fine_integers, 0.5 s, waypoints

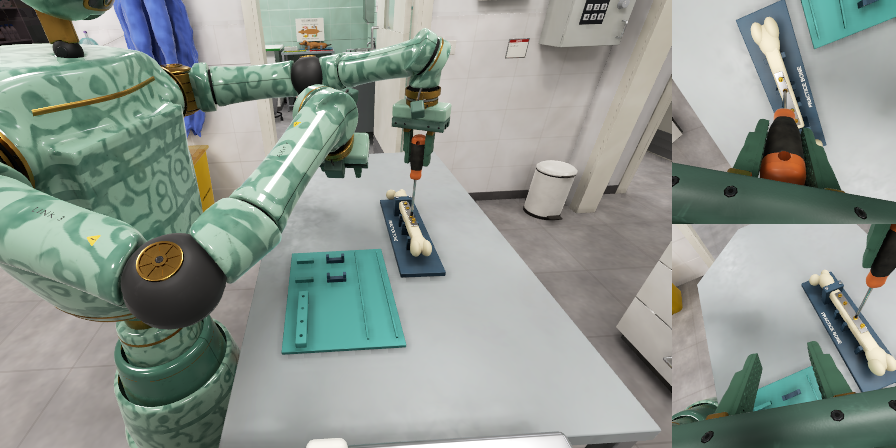R 477 118 1071, 1 71 -71, 100 -1 1, 50. L 629 228 1058, 3 3 -100, -93 37 -1, 33. Base. Camera 572 -495 1345, -15 82 -54, 99 16 -3
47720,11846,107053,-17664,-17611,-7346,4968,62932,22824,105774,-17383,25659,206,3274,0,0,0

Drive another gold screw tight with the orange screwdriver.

47721,11860,107043,-17664,-17612,-7344,4968,63413,22343,105690,-68,30839,174,6,0,-8,4
